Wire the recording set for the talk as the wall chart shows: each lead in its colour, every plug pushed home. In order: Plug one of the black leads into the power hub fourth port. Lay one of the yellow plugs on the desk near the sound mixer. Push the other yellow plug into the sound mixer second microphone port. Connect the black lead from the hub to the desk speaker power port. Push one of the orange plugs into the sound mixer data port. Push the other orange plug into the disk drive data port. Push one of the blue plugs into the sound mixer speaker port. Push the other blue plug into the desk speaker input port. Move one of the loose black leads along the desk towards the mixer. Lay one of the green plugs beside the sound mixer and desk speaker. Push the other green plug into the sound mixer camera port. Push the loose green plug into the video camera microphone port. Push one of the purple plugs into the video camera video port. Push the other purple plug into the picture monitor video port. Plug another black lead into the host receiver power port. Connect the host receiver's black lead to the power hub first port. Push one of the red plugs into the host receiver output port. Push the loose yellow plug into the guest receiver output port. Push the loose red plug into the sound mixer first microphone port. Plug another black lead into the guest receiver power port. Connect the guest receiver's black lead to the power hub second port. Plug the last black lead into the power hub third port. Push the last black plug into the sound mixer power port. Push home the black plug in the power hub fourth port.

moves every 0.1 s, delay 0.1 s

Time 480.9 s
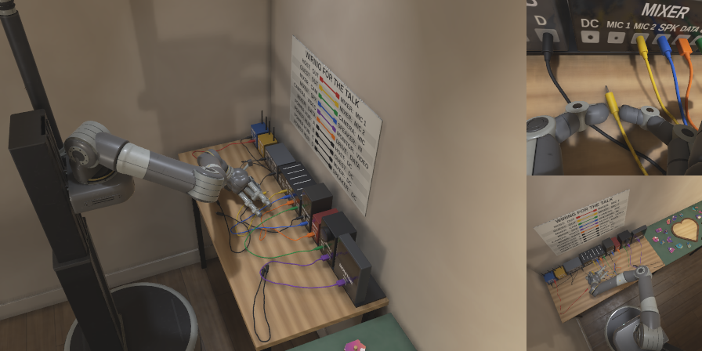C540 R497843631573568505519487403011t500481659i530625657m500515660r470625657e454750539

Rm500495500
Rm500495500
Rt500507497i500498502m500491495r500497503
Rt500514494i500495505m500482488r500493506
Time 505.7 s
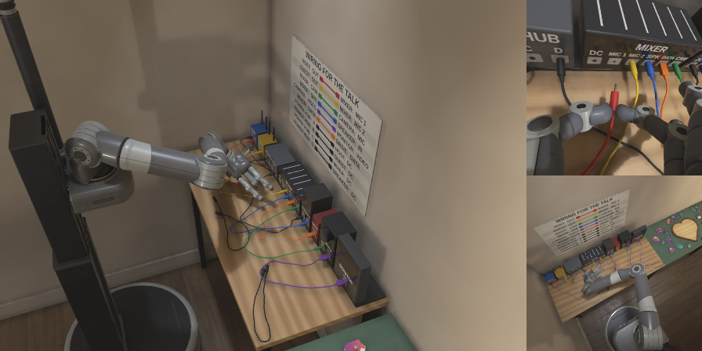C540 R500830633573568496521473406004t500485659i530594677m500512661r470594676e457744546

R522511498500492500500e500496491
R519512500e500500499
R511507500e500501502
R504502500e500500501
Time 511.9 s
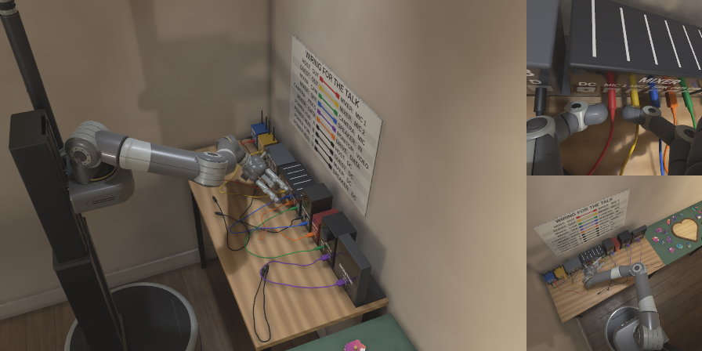C540 R512831634572570499525473407016t500479658i530623659m500518660r470622659e457740545

R473486487502481500500i500502498m500499500r500503497e494483453
R469489485502477500500t500503499i500501499m500495498r500502498e491479450
R468492486502476501500t500501500i500502498m500499500r500503497e488477451
R469495487502477501500t500504498i500501499m500495497r500502498
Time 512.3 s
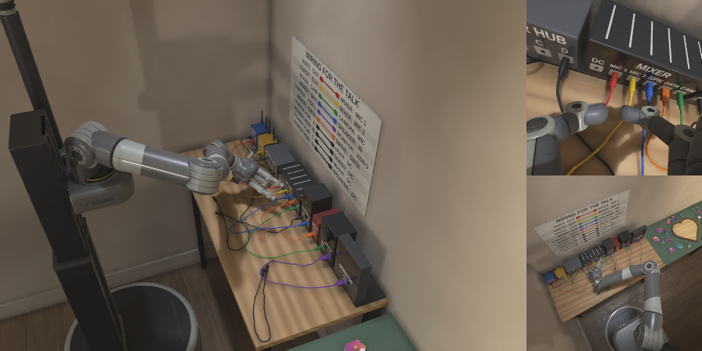C540 R501826629569569520550475417012t500480658i530622660m500516659r470621660e455734530

R471497487502478501500t500501500i500504496m500501501r500505496
R473499488502479502500
R475499489502479502500t500499501r500504496
R476500489502480502500i500503497r500501499e484483472
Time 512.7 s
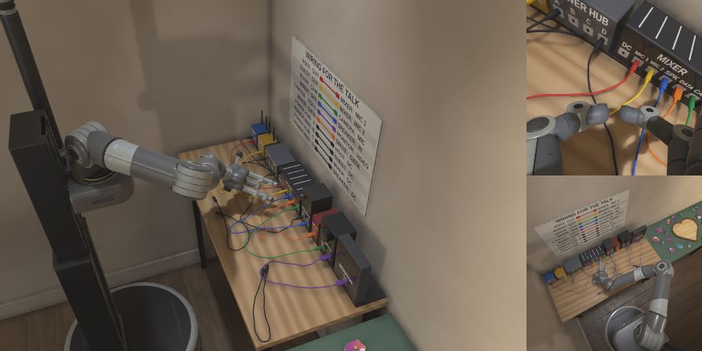C540 R487824624556570545577478440011t500482658i530621660m500516660r470625657e448721510

R477501489502481502500
R478501490502481502500
R478502491502481502500i500503497
R478502491501481502500
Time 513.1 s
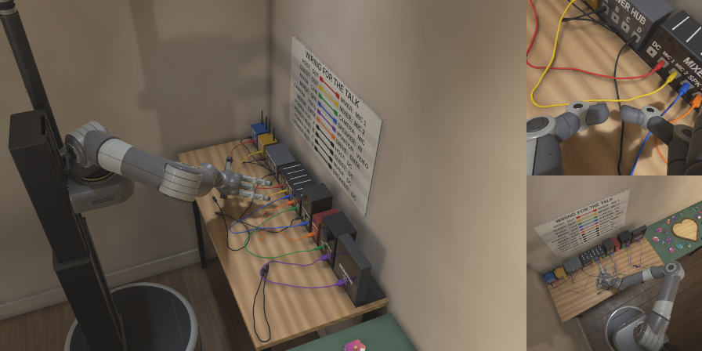C540 R477825620541569559590480461012t500481658i530620661m500516660r470625657e443717503

R478503491501481502500
R478504491501480502500i500503497
R478505491501480503500
R477506492501479503500i500503497
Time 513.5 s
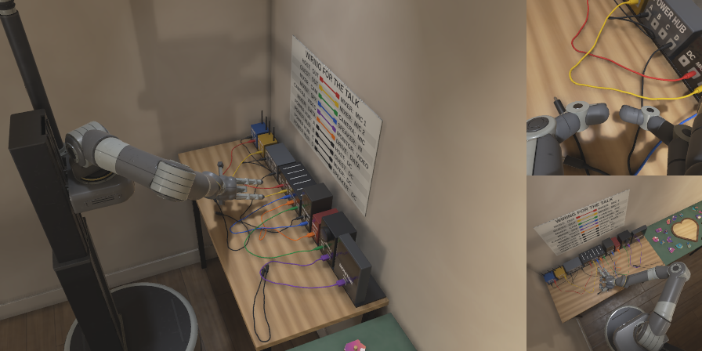C540 R467826617521569569598483488012t500481658i530618662m500516660r470625657e439711498

R477507493501479502500i500503497
R478508494500479503500i500503497
R480510495500480503500
R483513499500485502500i500505496
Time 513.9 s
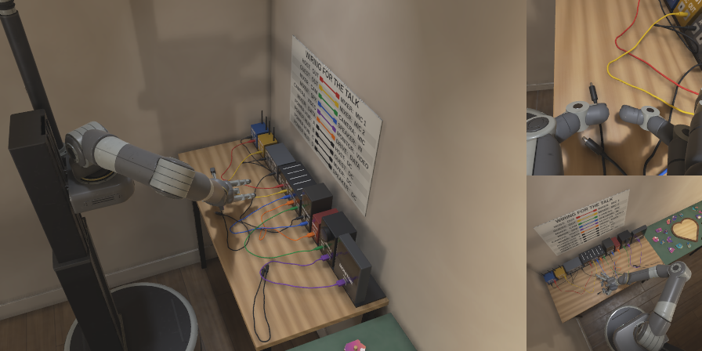C540 R455830613493569572597486522012t500481658i530615665m500516660r470625657e440709499

R487514502500491501500i500506495
R493509501
Ri500505496
R500500500i500505496
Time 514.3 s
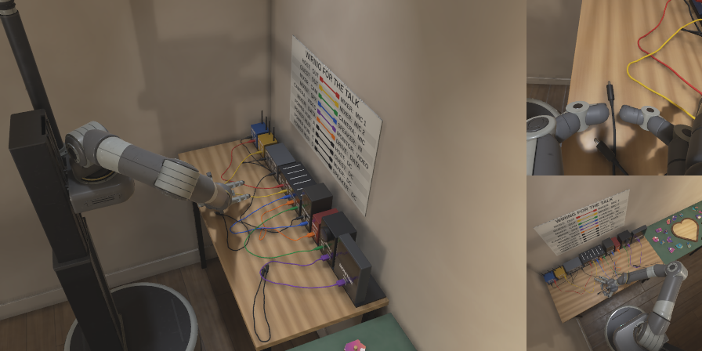C540 R451834614487569571595487529012t500481658i530618662m500516660r470625657e441712501

Ri500505496
R500501502i500503497
R498506509
R495512516
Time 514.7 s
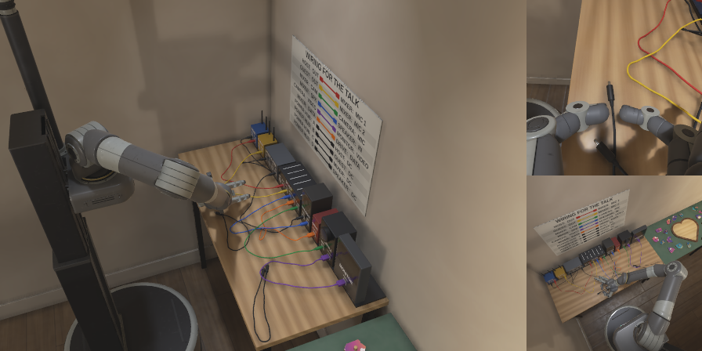C540 R451834615487569571595487529012t500481658i530623658m500516660r470625657e442712501

R495516516i500501499
R496516512
R497514506
R499511502
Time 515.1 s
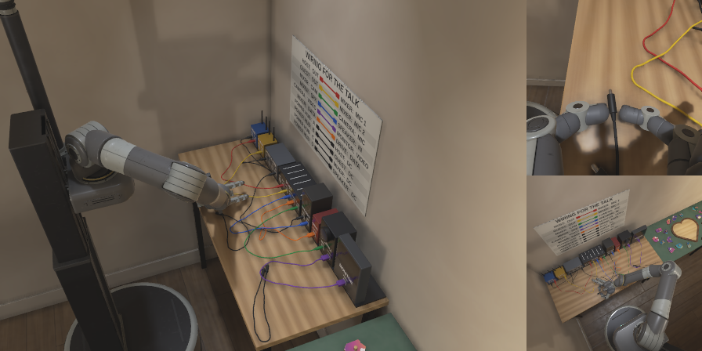C540 R449841621487569571595488529012t500481658i530624657m500516660r470625657e446720506

R500506500
R500503500
Rt500504500m500496500
Rm500495500
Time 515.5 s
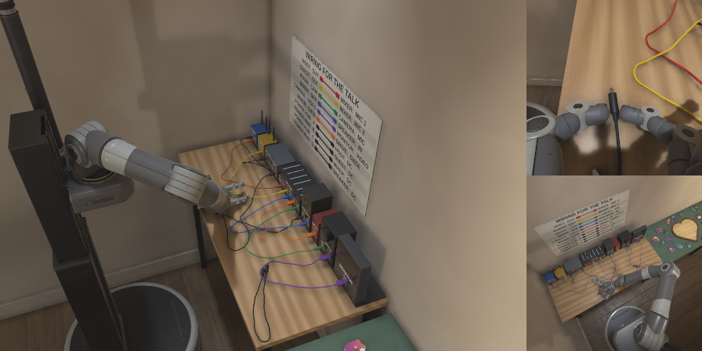C540 R448843621487569571595488529012t500482657i530624657m500516660r470625657e446722507

Rt500504501m500495500
Rt500503501m500498500
Rt500501499i500499501m500495497r500499501
Rt500507495i500494505m500485491r500495504
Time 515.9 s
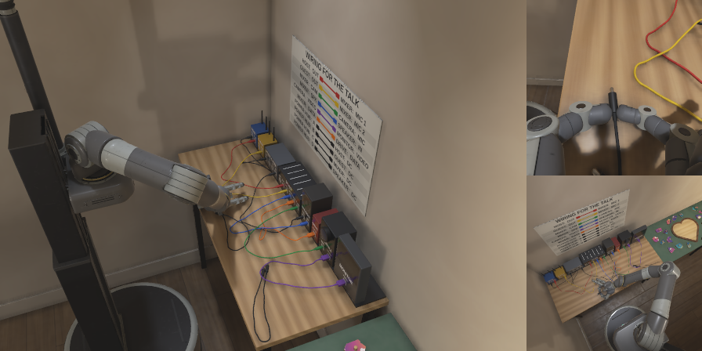C540 R448843621487569571595487529005t500485658i530624657m500513661r470625657e446722507

Rt500513491i500493506m500477484r500493506
Rt500515491i500492506m500475483r500493506
Rt500516490i500492506m500474483r500492506
Ri500492506r500492506
